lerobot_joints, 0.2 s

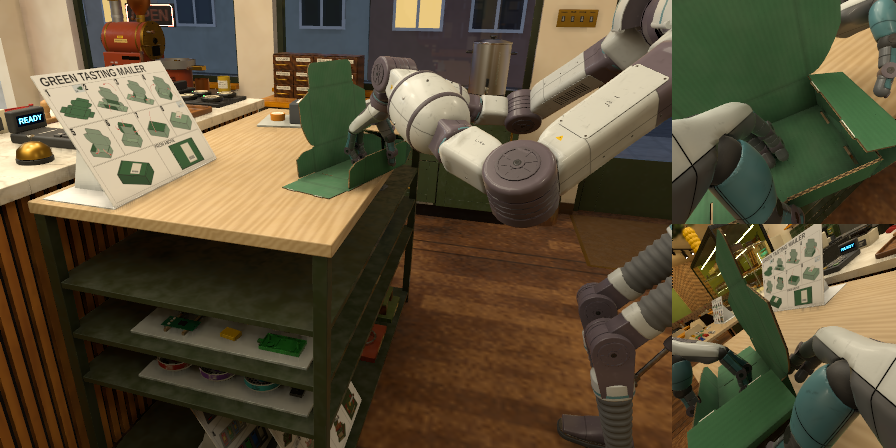R joints 66 35 -31 79 103 -67 4, 784 -128 920, -39 75 -53, 88 47 1, 100, tips 21 -2 153, 30 119 154, 6 118 154. L joints 74 32 -48 103 52 -82 40, 730 37 891, -24 -18 -95, -94 29 18, 61, tips 21 -16 153, 30 -98 154, 6 -98 152. Torso joints 446. Base. Camera 469 1294 1240, 26 -88 -39, -96 -29 1
{"right_j1.pos": 66.0, "right_j2.pos": 34.8, "right_j3.pos": -31.0, "right_j4.pos": 78.8, "right_j5.pos": 103.4, "right_j6.pos": -66.9, "right_j7.pos": 3.7, "right_grip.pos": 84, "right_thumb_x.pos": 21.2, "right_thumb_y.pos": -2.0, "right_thumb_z.pos": 152.8, "right_index_x.pos": 29.8, "right_index_y.pos": 119.3, "right_index_z.pos": 154.3, "right_middle_x.pos": 5.8, "right_middle_y.pos": 118.0, "right_middle_z.pos": 154.4, "left_j1.pos": 74.2, "left_j2.pos": 32.0, "left_j3.pos": -48.5, "left_j4.pos": 103.0, "left_j5.pos": 51.8, "left_j6.pos": -81.6, "left_j7.pos": 40.0, "left_grip.pos": 51, "left_thumb_x.pos": 20.8, "left_thumb_y.pos": -16.4, "left_thumb_z.pos": 153.3, "left_index_x.pos": 30.0, "left_index_y.pos": -97.9, "left_index_z.pos": 154.2, "left_middle_x.pos": 6.3, "left_middle_y.pos": -98.0, "left_middle_z.pos": 152.2, "t1.pos": 446.4, "forward.pos": 0.0, "left.pos": 0.0, "turn_left.pos": 0.0}

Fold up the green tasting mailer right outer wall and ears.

{"right_j1.pos": 61.3, "right_j2.pos": 35.1, "right_j3.pos": -28.1, "right_j4.pos": 82.8, "right_j5.pos": 102.6, "right_j6.pos": -60.1, "right_j7.pos": 1.8, "right_grip.pos": 82, "right_thumb_x.pos": 21.2, "right_thumb_y.pos": -1.0, "right_thumb_z.pos": 152.8, "right_index_x.pos": 29.9, "right_index_y.pos": 116.3, "right_index_z.pos": 154.3, "right_middle_x.pos": 5.8, "right_middle_y.pos": 117.0, "right_middle_z.pos": 154.4, "left_j1.pos": 74.1, "left_j2.pos": 31.8, "left_j3.pos": -48.6, "left_j4.pos": 102.3, "left_j5.pos": 52.5, "left_j6.pos": -82.1, "left_j7.pos": 39.9, "left_grip.pos": 50, "left_thumb_x.pos": 21.0, "left_thumb_y.pos": -19.2, "left_thumb_z.pos": 153.1, "left_index_x.pos": 29.9, "left_index_y.pos": -97.8, "left_index_z.pos": 154.2, "left_middle_x.pos": 5.7, "left_middle_y.pos": -99.8, "left_middle_z.pos": 154.1, "t1.pos": 446.0, "forward.pos": -0.1, "left.pos": 0.0, "turn_left.pos": 0.0}
